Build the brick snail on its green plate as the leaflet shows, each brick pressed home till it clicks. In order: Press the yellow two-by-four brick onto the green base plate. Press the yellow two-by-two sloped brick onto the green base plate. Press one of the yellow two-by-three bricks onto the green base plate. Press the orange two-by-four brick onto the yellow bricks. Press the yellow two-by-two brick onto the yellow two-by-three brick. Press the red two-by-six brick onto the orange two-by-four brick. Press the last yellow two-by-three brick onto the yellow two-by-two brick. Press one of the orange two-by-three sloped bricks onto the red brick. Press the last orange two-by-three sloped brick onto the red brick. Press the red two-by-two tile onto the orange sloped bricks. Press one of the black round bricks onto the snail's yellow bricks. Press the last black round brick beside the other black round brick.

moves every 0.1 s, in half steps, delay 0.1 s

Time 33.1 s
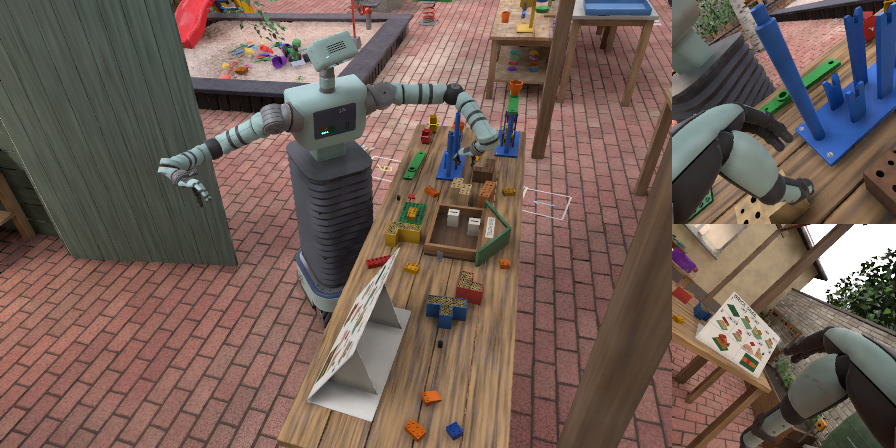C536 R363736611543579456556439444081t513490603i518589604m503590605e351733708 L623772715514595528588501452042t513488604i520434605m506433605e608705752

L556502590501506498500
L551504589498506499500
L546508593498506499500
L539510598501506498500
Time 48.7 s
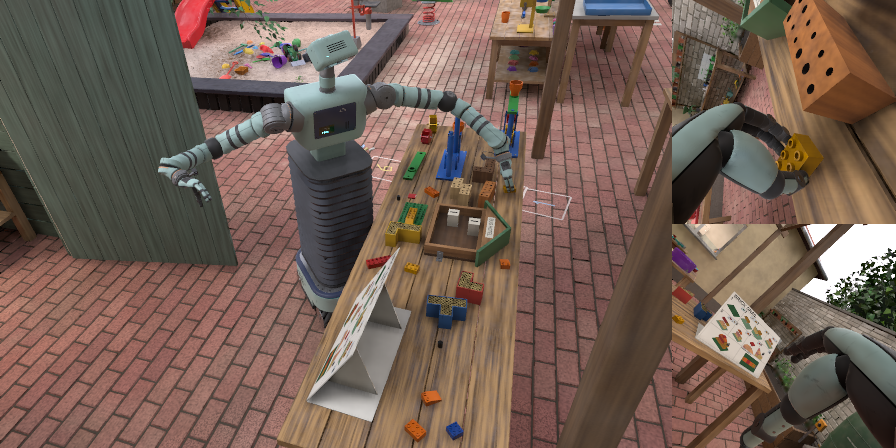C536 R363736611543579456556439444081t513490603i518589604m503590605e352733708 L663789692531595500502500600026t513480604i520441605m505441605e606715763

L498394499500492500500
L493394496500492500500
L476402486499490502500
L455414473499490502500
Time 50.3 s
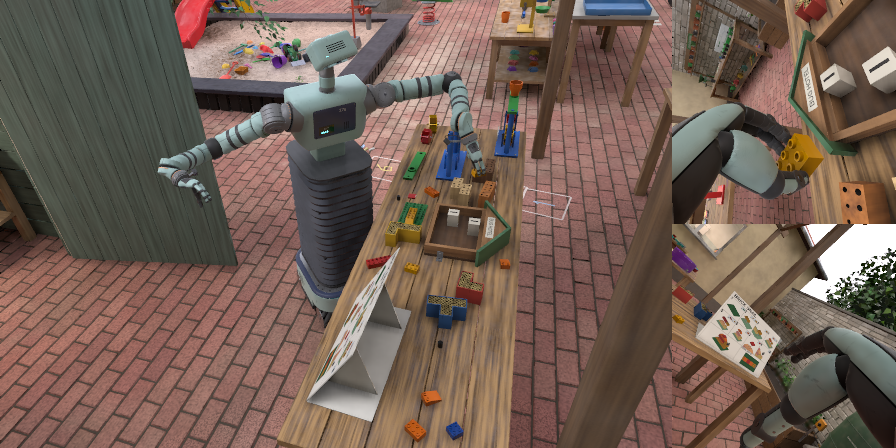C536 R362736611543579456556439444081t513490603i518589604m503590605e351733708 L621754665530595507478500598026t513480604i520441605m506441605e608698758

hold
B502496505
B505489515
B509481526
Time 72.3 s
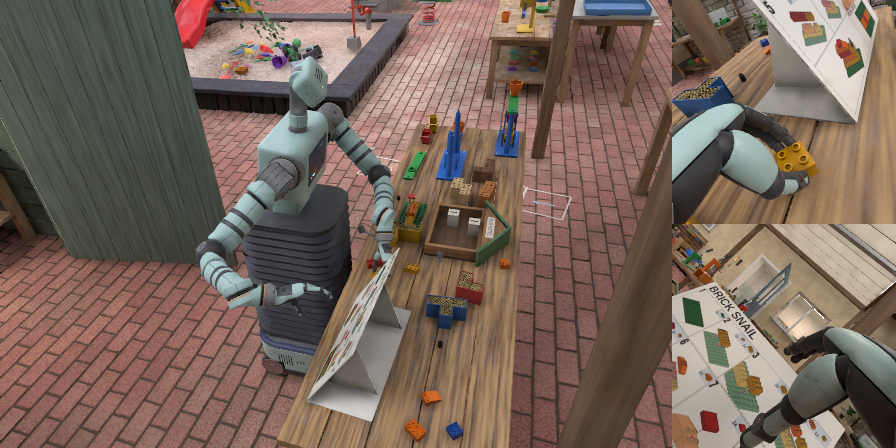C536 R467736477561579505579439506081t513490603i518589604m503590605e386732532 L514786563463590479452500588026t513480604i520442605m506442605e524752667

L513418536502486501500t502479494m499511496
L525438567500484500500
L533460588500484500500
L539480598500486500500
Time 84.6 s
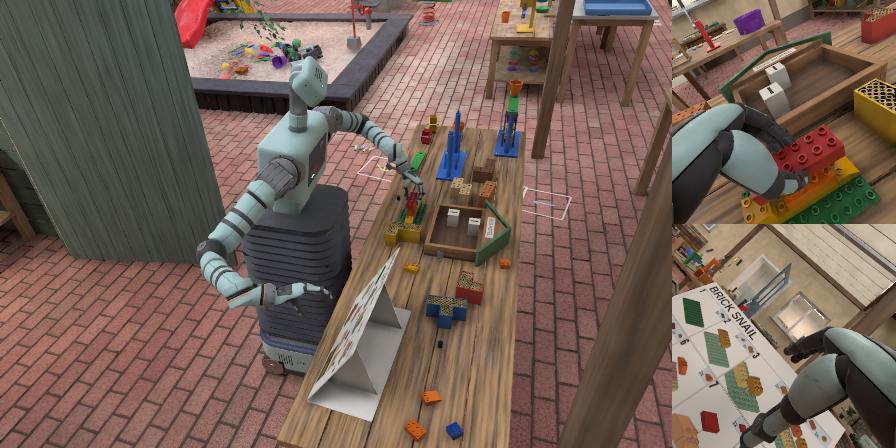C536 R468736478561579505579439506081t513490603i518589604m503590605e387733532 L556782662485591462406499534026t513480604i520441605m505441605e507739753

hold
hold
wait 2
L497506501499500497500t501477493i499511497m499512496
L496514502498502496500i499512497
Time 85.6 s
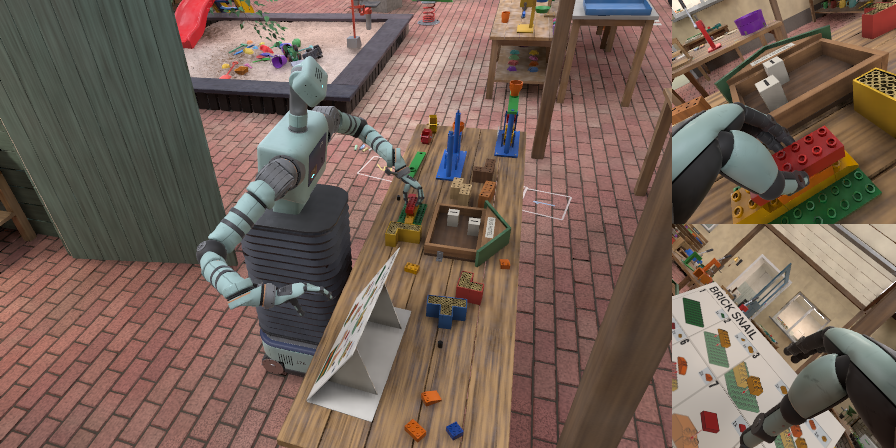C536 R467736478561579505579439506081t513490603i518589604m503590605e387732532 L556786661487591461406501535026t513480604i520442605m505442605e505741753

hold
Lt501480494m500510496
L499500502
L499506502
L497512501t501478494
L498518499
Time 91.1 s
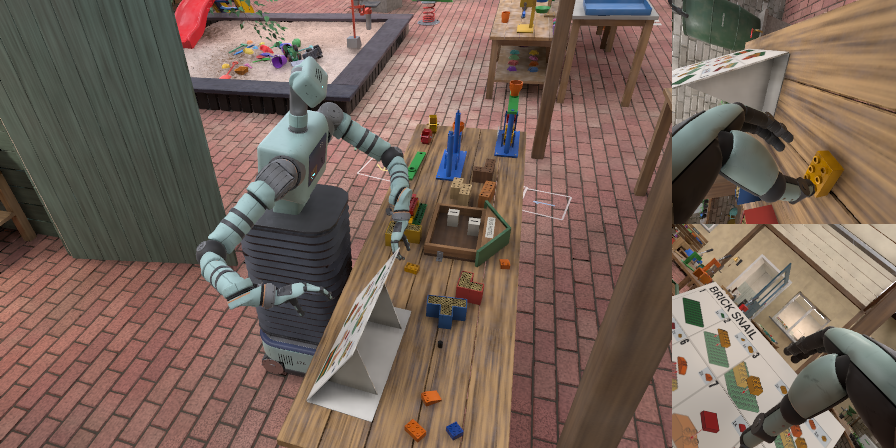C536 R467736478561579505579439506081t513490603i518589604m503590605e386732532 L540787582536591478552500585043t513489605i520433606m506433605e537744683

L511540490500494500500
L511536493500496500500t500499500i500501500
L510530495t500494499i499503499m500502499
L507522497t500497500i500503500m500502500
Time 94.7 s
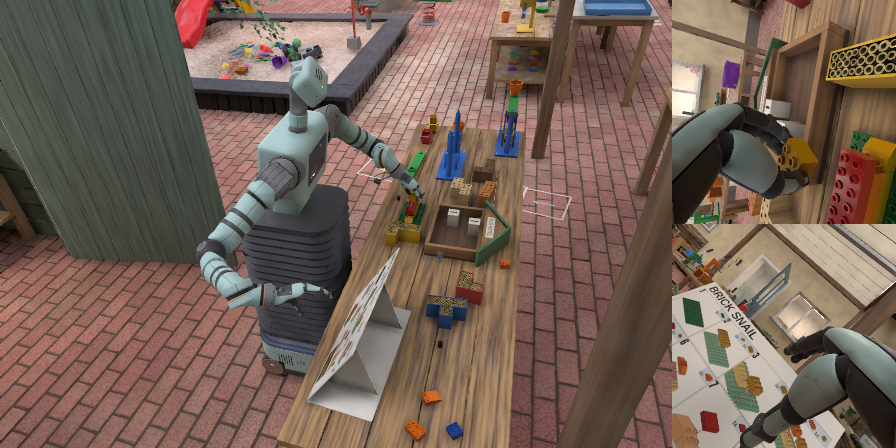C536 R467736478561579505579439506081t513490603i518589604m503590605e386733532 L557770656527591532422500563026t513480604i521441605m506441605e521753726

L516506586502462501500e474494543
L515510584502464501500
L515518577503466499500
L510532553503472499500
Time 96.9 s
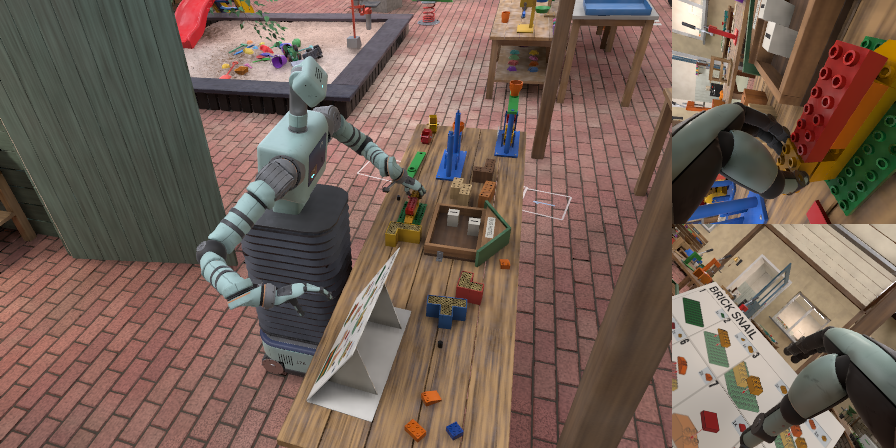C536 R467736477561579505579439506081t513490603i518589604m503590605e387732532 L560786676514590541405501531026t513480604i521441605m506441605e510755736

L500514504
L500516504
L499514506t504479494e502494508
Lt505477493i499511497m499510497
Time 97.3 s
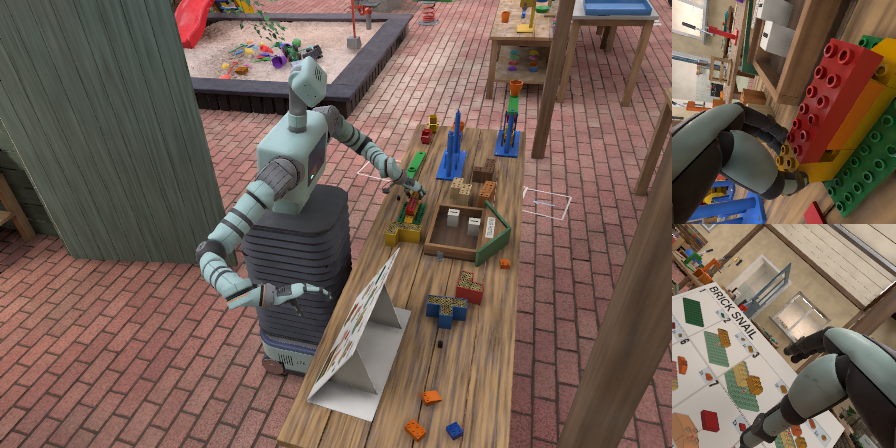C536 R467736477561579505579439506081t513490603i518589604m503590605e386732532 L560787676515590541405501531026t512480604i520442605m506441605e511754737

Lt503476492i499512497
Lm500511496
Lt503475492
hold
Ri501500500m501500500
Ri502500500
Rm502500500
hold
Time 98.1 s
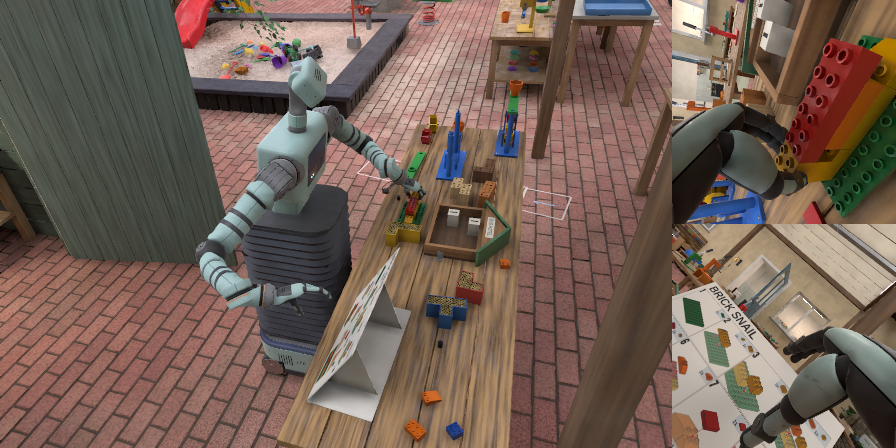C536 R467736477561579505579439506081t513490603i520589604m505590605e386733532 L560787676515590541405501531025t511479604i520441605m506441604e511754737

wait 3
L499504506t503481495i499510498m499509498
L499500506t501493499i500503500m500503500
L500500504t500501500i500499500m500500499
L498496503t499501500m500499500
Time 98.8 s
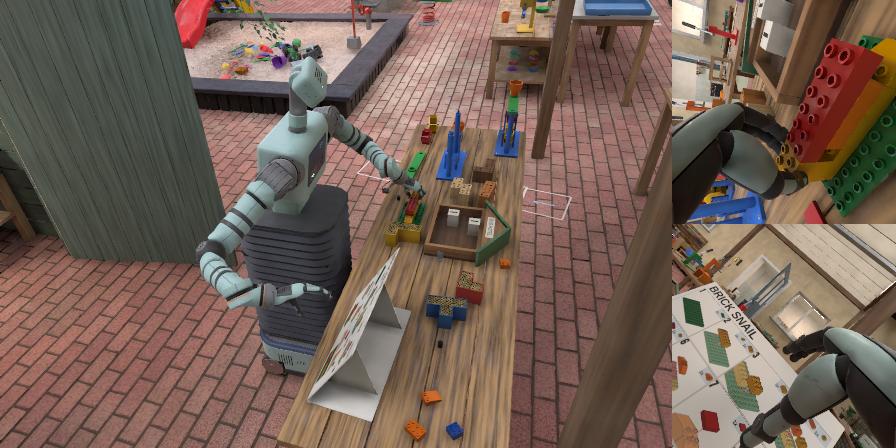C536 R467736477561579505579439506081t513490603i520589604m505590605e386733532 L560787676514590541405501531027t512480604i520441605m505440605e511754737

L498474503t500502500i500498500m500498500
L500446507500502500500t500499500i500500499m500501500
L507426523500504500500t500502500i500497500m500497500
L514418543500508500500t500507500i500494500m500494500e513454540
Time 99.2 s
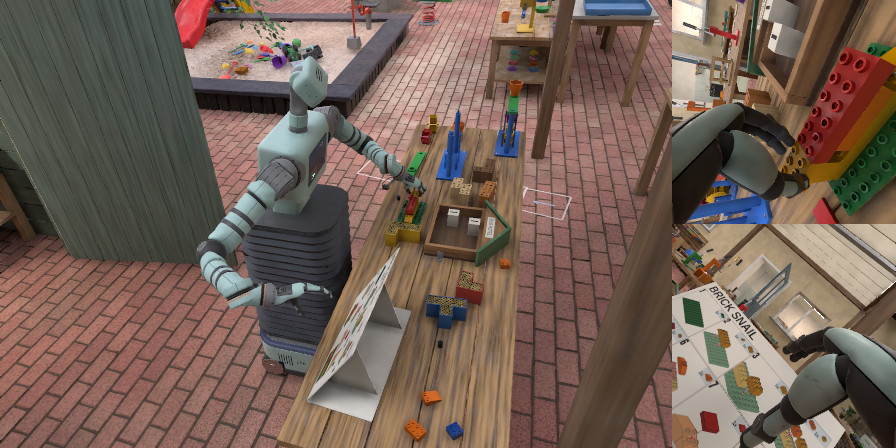C536 R468736477561579505579439506081t513490603i520589604m505590605e387733532 L561779677514590541405500532030t512482604i520439605m505439605e512753738

L521424562500510500500m500494500e506430564
L527432575500510500500t501505500
L529440583500510500500
L529446583500512500500
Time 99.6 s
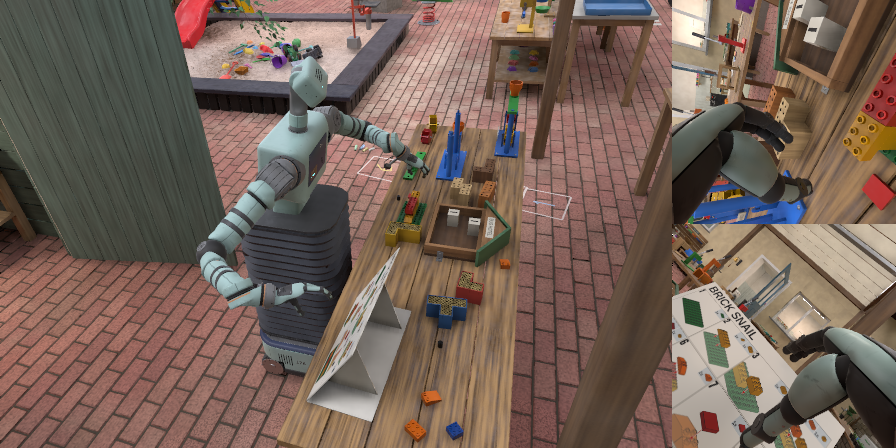C536 R467736478561579505579439506081t513490603i520589604m505590605e387732532 L566763691517590539408500539042t512488604i520434605m506433605e510735753

L527454575501510498500
L521462562501508498500
L512476535
L504490512
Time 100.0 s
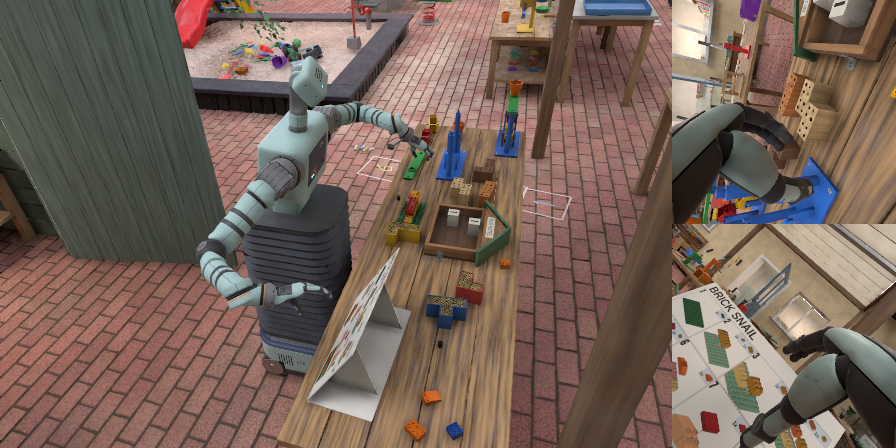C536 R467736478561579505579439506081t513490603i520589604m505590605e387733532 L571754706520590538411501546042t512488604i520433605m506433605e503723762

hold
hold
hold
hold
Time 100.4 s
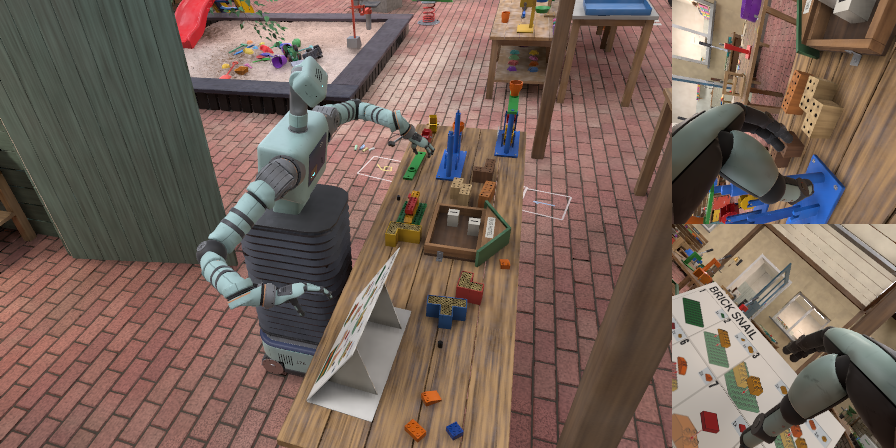C536 R468736478561579505579439506081t513490603i520589604m505590605e387733532 L572754706520590538411501546042t512488604i520433605m506433605e503723762

L496498502
L495500501
hold
hold
hold
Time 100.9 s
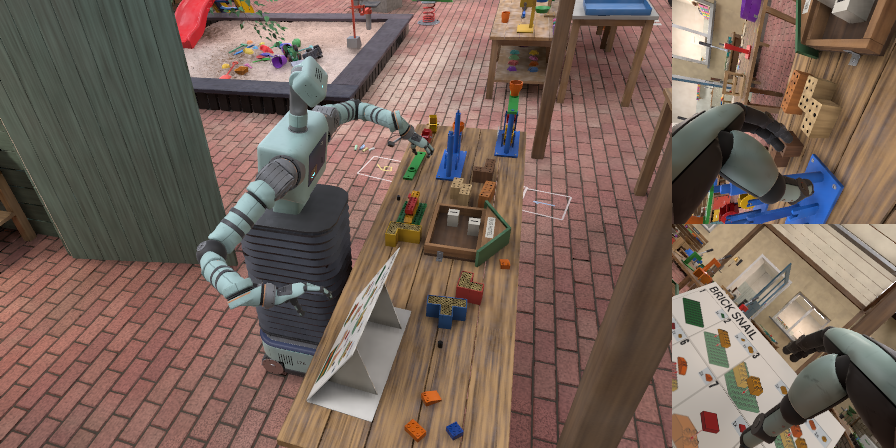C536 R467736478561579505579439506081t513490603i520589604m505590605e387732532 L571754706520590538411501546042t512488604i520433605m506433605e502723762

B500498500
B501493500
L498496499 B502485500
B502477500
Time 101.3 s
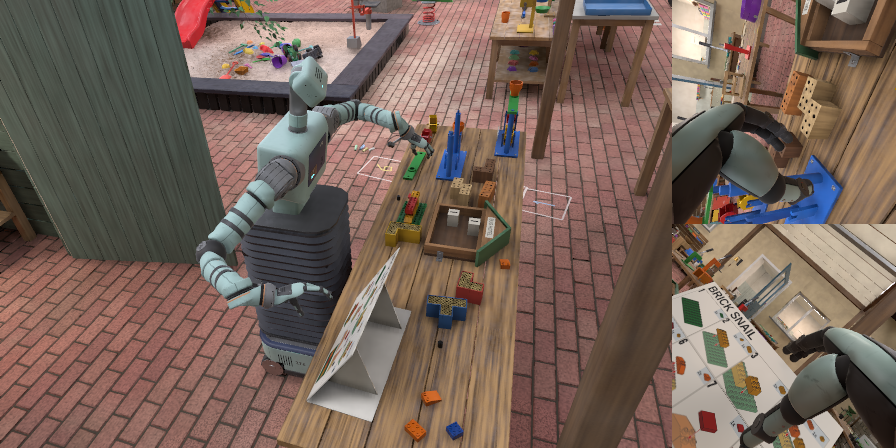C536 R467735476561579504579439507081t513490603i520589604m506590605e386733528 L571755704520590538411501546042t512488604i520433605m506433605e502723759

B503470499
B504463499
B505457500
B505451500
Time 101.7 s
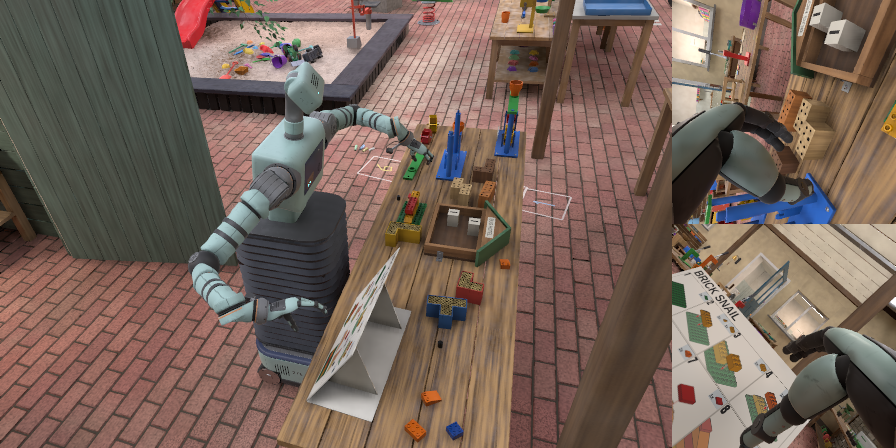C536 R464736459561579505579439506081t513490603i520589604m506590605e383732513 L568754687520590538411501546042t512488604i520433605m506433605e499723743

B505445499
B506441499
B507437499
B507435499
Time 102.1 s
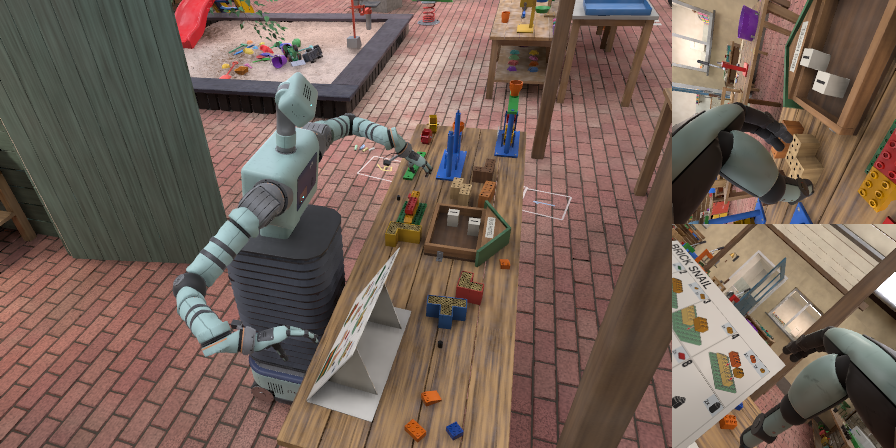C536 R458736433561579504579439506081t513490603i520589604m506590605e377732487 L563754662520590538411501546042t512488604i520433605m506433605e494723718

B507432499
B507431499
B507431499
B507431499
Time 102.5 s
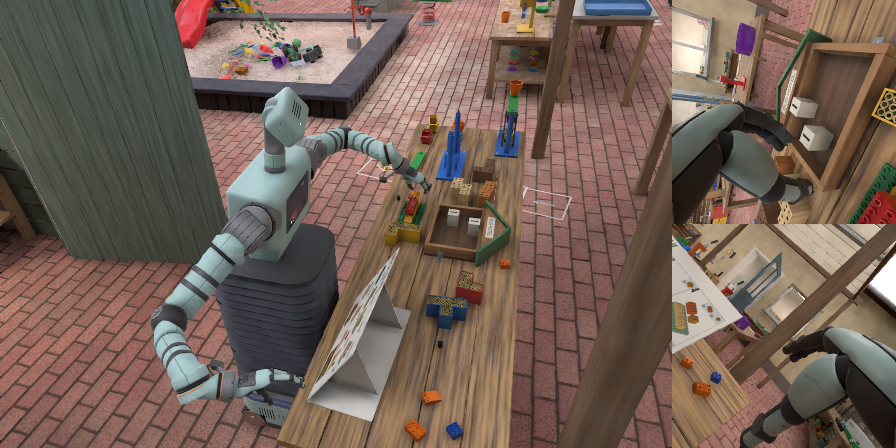C536 R451736403561579504579439506081t513490603i520589604m506590605e371732458 L557754631521590538411501546042t512488604i520433605m506433605e488723687

B507433499
B507435499
B507438499
B506442499
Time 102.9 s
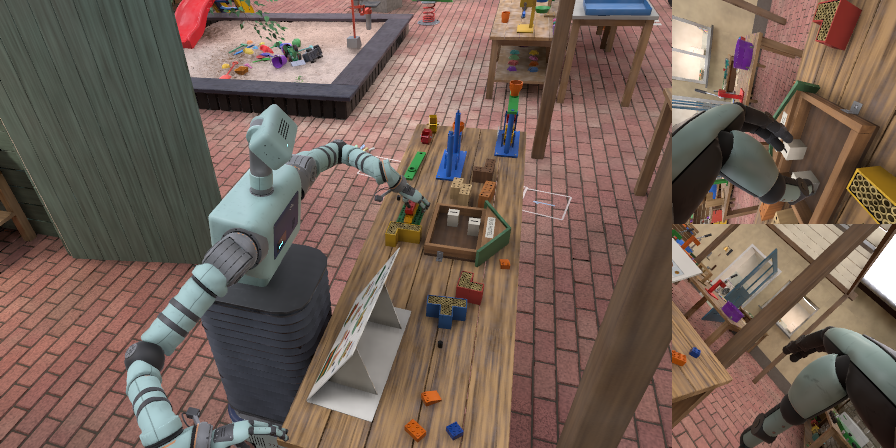C536 R445737374561579504579439505081t513490603i520589604m506590605e364732429 L551754601521590538412501547042t512488604i520433605m506433605e483723658

B505447500
B505452500
B505458499
B504465499
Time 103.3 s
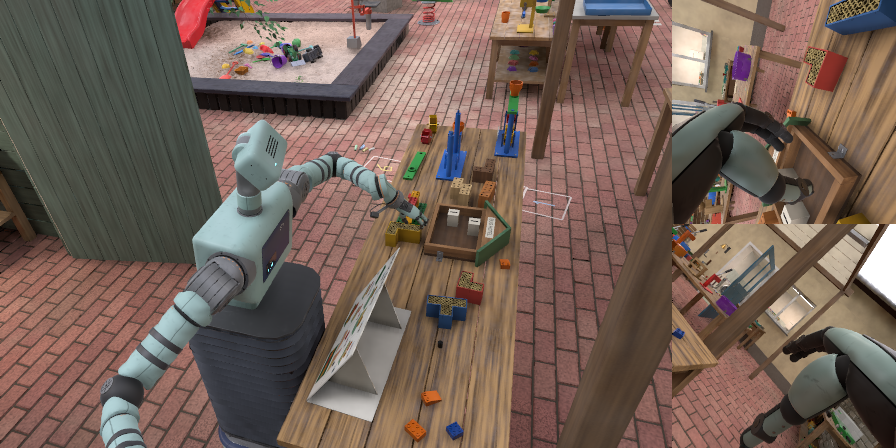C536 R440737352561579504579439505081t513490603i520589604m506590605e360732408 L546754580521590538412501547042t512488604i520433605m506433605e478723637

B503472500
B502480500
B501487500
hold
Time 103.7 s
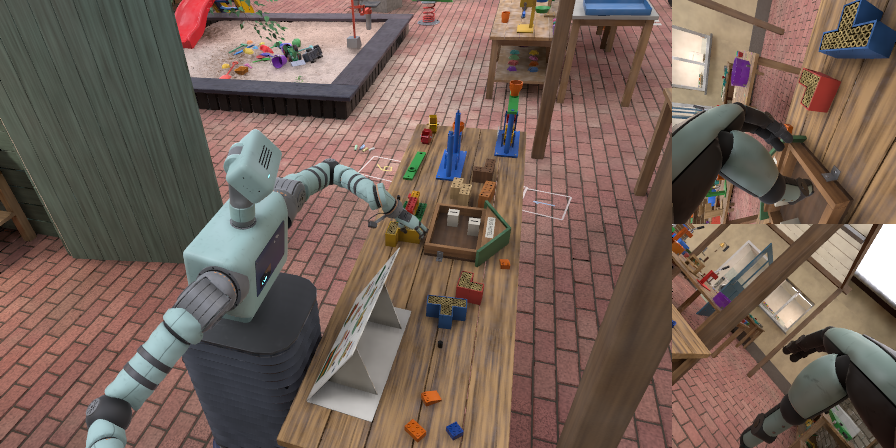C536 R438737343561579504579439505081t513490603i520589604m506590605e357732398 L545754570521590538412500547042t512488604i520433605m506433605e476723628

hold
hold
hold
hold
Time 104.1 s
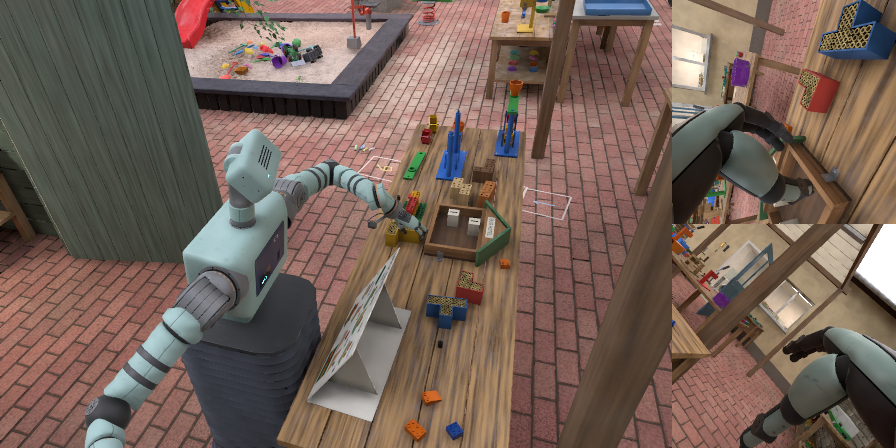C536 R438736344561579504579439505081t513490603i520589604m506590605e358732398 L545754571521590538412501547042t512488604i520433605m506433605e476723627

hold
hold
hold
hold
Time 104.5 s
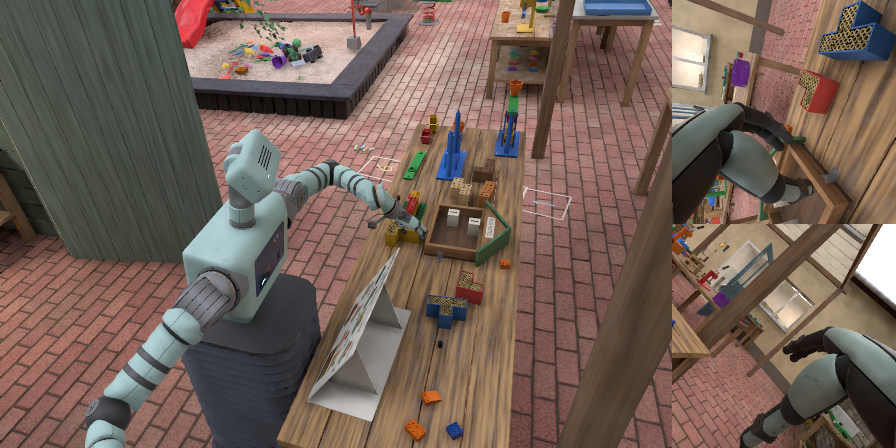C536 R438736343561579504579439505081t513490603i520589604m506590605e358733398 L544754570521590538412501547042t512488604i520433605m506433605e476723627

R518504520498492503500t500504501i500492501m500495500
R539514540494482506500t500510501i500487501m500489500
R553520555492474509500t500511501i500486501m500488500
R563524566491468511500t500513500i500489500m500488500
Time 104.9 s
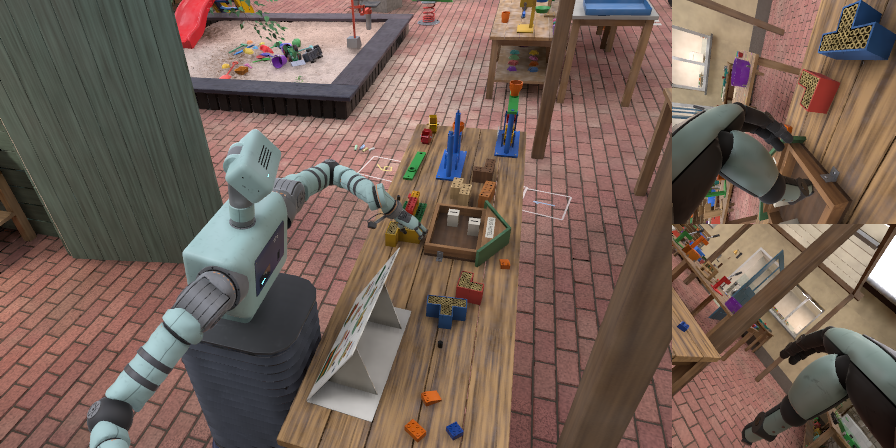C536 R445740351557582508580443517068t513498605i520577605m505580605e360733397 L544754570521590538412501547042t512488604i520433605m506433605e476723627

R567526571489466510500t500511500i500490500m500488500
R569524572488466509500t500510500i500496500m500490500
R569522572488466509500t500506500i500496500m500495500
R569522572486466508500t500503500i500499500
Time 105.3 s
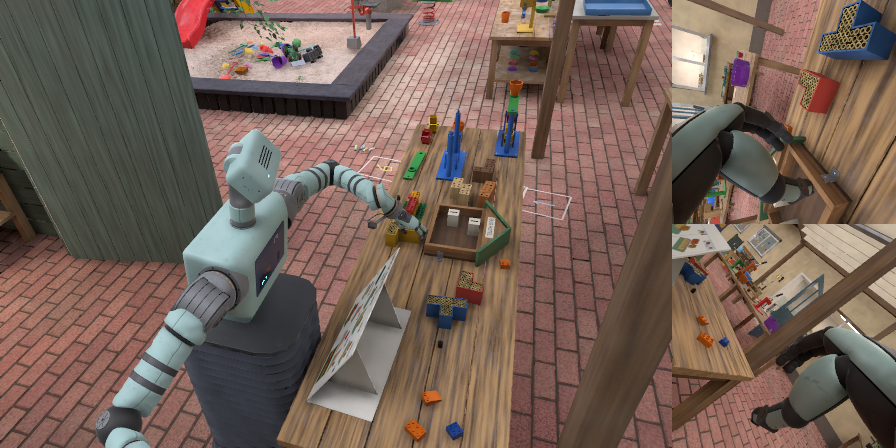C536 R461746366547587514576451542047t513509605i520569606m505569605e367734391 L545754570521590538412501547042t512488604i520433605m506433605e476723627

R571520573487466506500t500512499i500493499m500495499
R571520576485466505500t500502500i500499500m500498500e556494466
R569518575485466505500t501511499i500494500m500493499
R569516575486466503500t500496500i500502500m500501500
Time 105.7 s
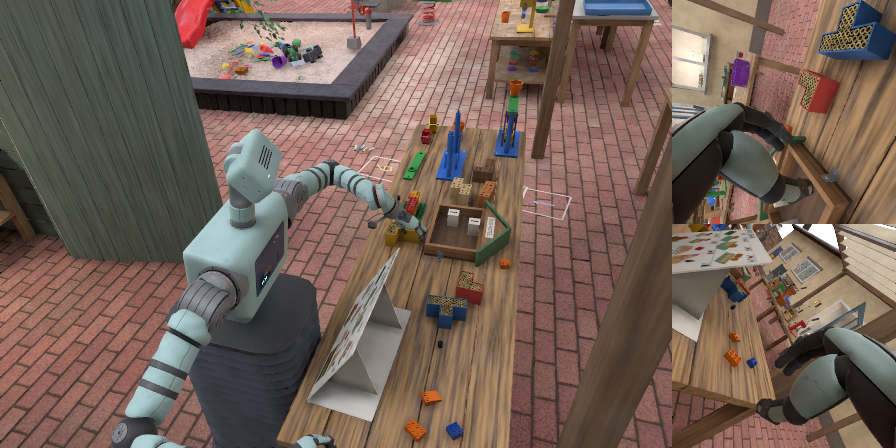C536 R476752383539591515564461566037t513516604i520565605m505565605e379733384 L545754570521590538412501547042t512488604i520433605m506433605e476723627

R571516576486466501500
R569514575484466500500
R571516573484466500500
R571518573485466498500
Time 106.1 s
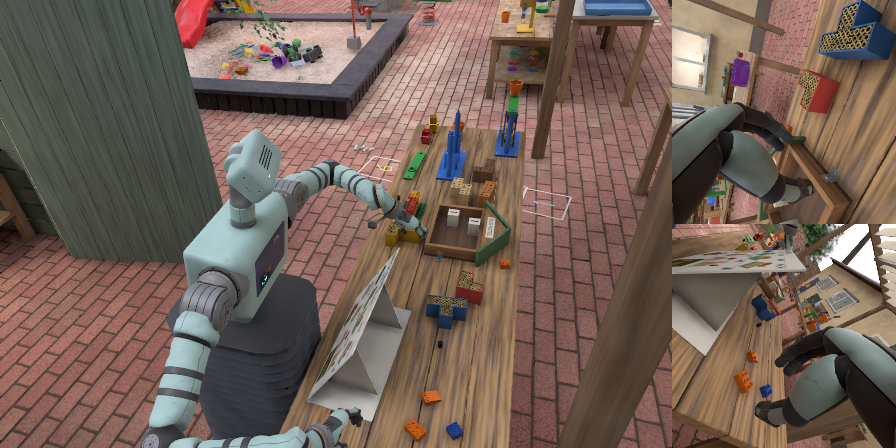C536 R492756399534593514545471585041t513512604i520567605m505567605e398734379 L545754570521590538412501547042t512488604i520433605m506433605e476723627

R569520575485466498500
R569524575486468496500
R568528574485468493500
R566530572485466493500
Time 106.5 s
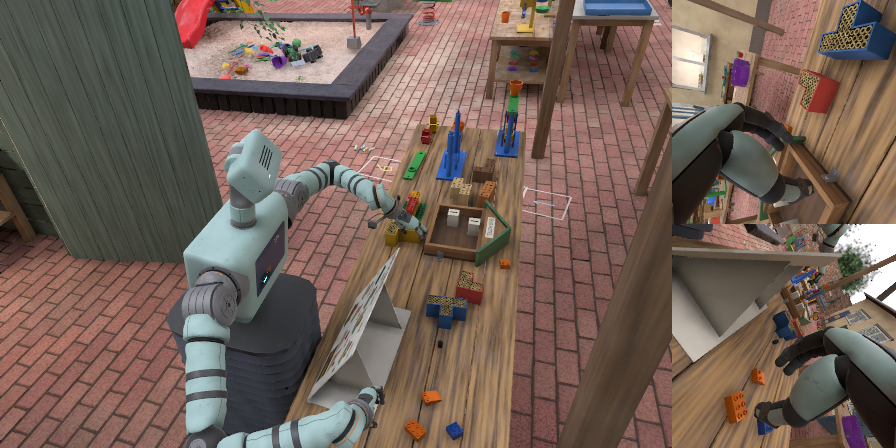C536 R508763415533594512521480596042t513512604i520567605m505567605e420739381 L545754570521590538412501547042t512488604i520433605m506433605e476723627

R567534571485466493500
R565538570486466492500
R562540568487466490500
R560544567487468490500
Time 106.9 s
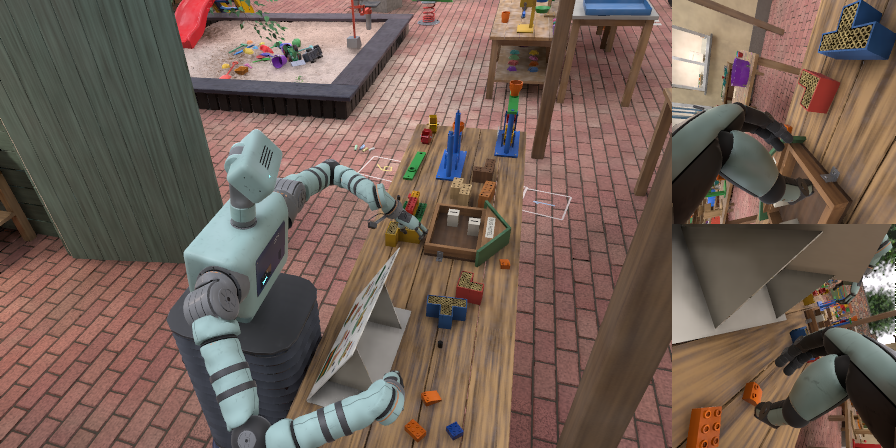C536 R523772431535593512494490599042t513512604i520567605m505567605e441743391 L545754571521590538412501547042t512488604i520433605m506433605e476723627

R559546561488468488500
R554546554490470489500
R542544539492478490500
R529538522495488492500
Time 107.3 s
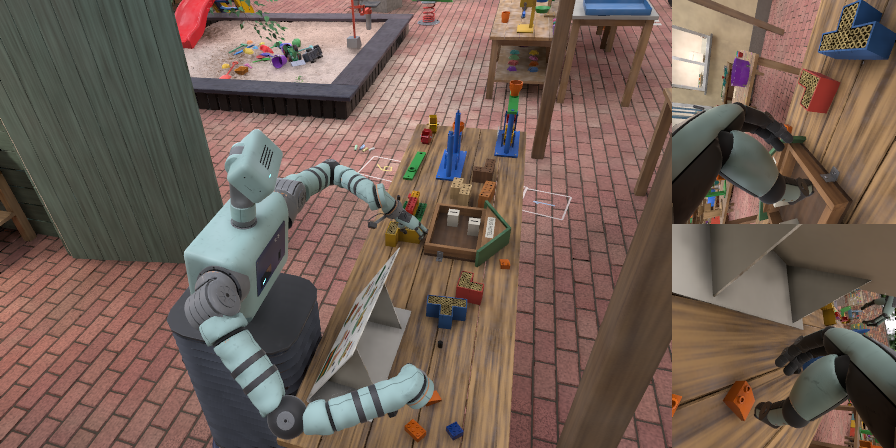C536 R535782442539591513471499596042t513512604i520567605m505567605e456745403 L545754571521590538412501547042t512488604i520433605m506433605e476723628

R511522509498494496500
R501504503
R498498499
hold
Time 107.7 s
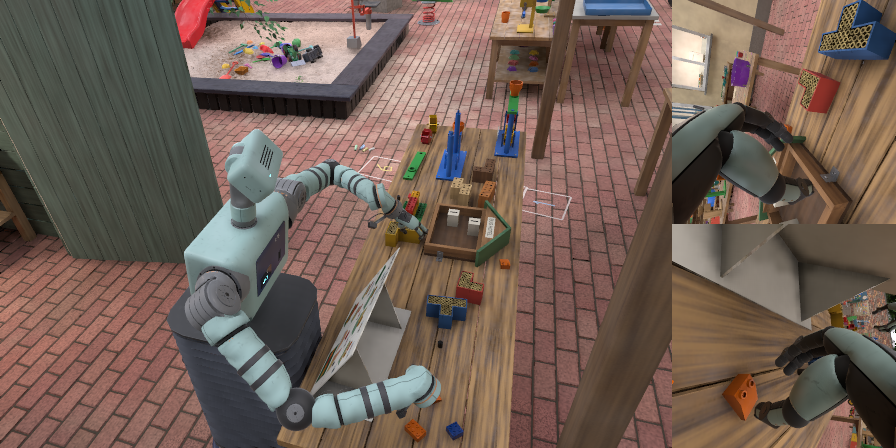C536 R537786444540591513469500595042t513512604i520567605m505567605e458746406 L545754571521590538412501547042t512488604i520433605m506433605e476723628

R499500497
R503518499
R509536501
R512540503
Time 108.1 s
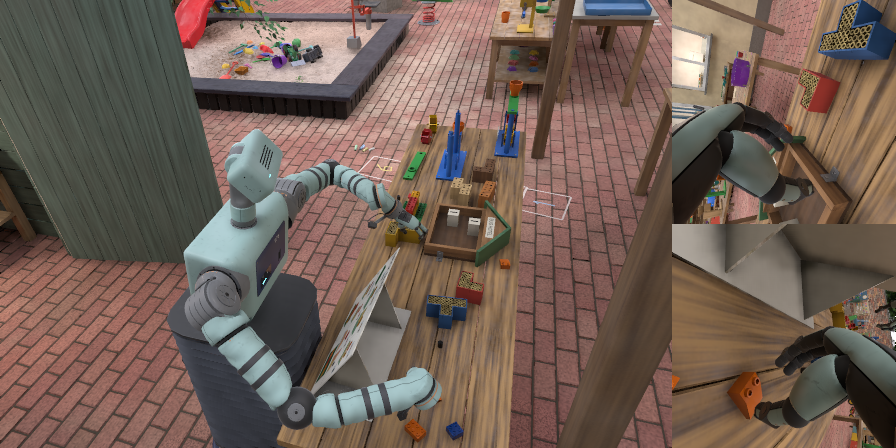C536 R538790444540591513469500595042t513512604i520567605m505567605e459747409 L545754571521590538412501547042t512488604i520433605m506433605e476723628

R512536503t500501500i500499500m500499500
R511528502t500505500i500498500
R508520502t500503500
R503512502t500505500i500495500m500493500
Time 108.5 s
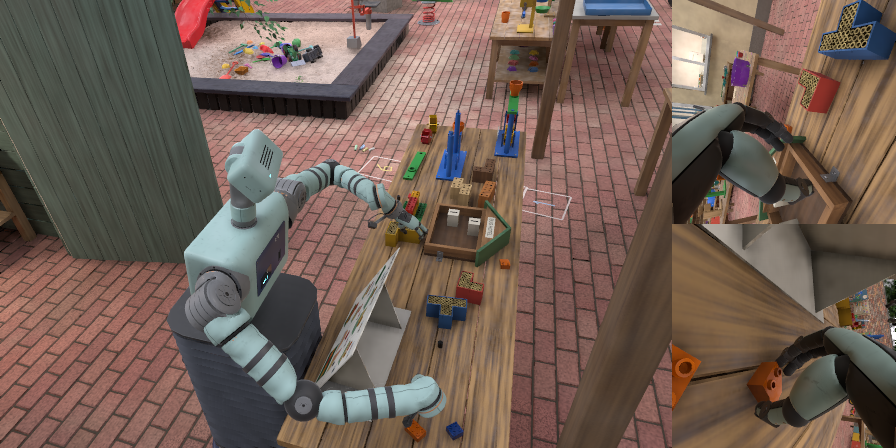C536 R541797445540591513469500595038t513515604i520565605m505566605e462747413 L545754571521590538412501547042t512488604i520433605m506433605e476723628

R502506501t500504500m500496500
Rt500504500i500496500m500496500
Rt500504500i500496500m500496500
Ri500496500
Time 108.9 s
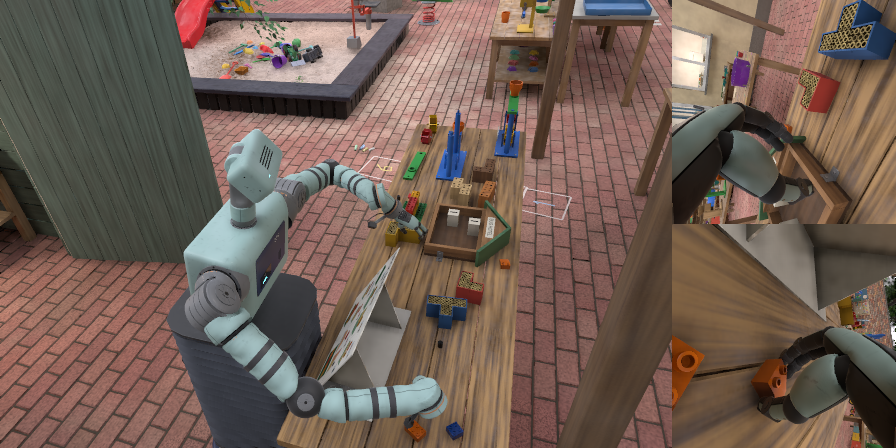C536 R542798445540591513469500595030t513519604i520562605m505561605e463747414 L545754571521590538412501547042t512488604i520433605m506433605e476723628

Rt500499500i500495500m500501500
Rt500501500i501500500m500499500
Rt500509498i500497499m500496499
R497494498t501518495i500493498m500491497 L503496499500498500500
